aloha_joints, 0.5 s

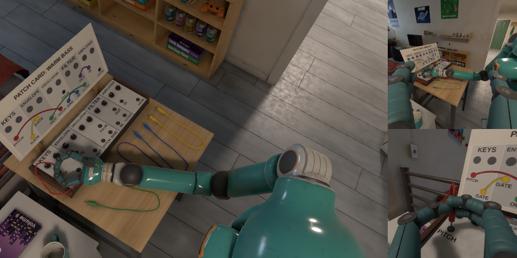R joints 32 5 -9 79 0 -8 91, 676 -95 98, 96 28 1, 28 -95 14, 0, tips 0 -7 130, 12 -1 128, -12 11 132. L joints 16 37 34 132 -62 78 -120, 326 207 350, 28 -96 -7, -96 -28 -2, 126, tips 0 75 145, 12 -74 147, -12 -74 147. Torso joints 474. Base. Camera 286 175 1071, 3 -51 -86, -93 -33 15
[0.285, 0.650, 0.596, 2.307, -1.081, 1.366, -2.099, 1.00, 0.000, 0.075, 0.145, 0.012, -0.074, 0.147, -0.012, -0.074, 0.147, 0.559, 0.093, -0.165, 1.387, -0.005, -0.135, 1.589, 0.00, 0.000, -0.007, 0.130, 0.012, -0.001, 0.128, -0.012, 0.011, 0.132, 0.474, 0.000, 0.000, 0.000]

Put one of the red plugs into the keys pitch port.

[0.284, 0.650, 0.596, 2.307, -1.081, 1.366, -2.100, 1.00, 0.000, 0.075, 0.145, 0.012, -0.074, 0.147, -0.012, -0.074, 0.147, 0.559, 0.091, -0.165, 1.356, -0.006, -0.102, 1.583, 0.00, 0.000, 0.010, 0.115, 0.012, -0.009, 0.121, -0.012, -0.010, 0.120, 0.474, 0.000, 0.000, 0.000]
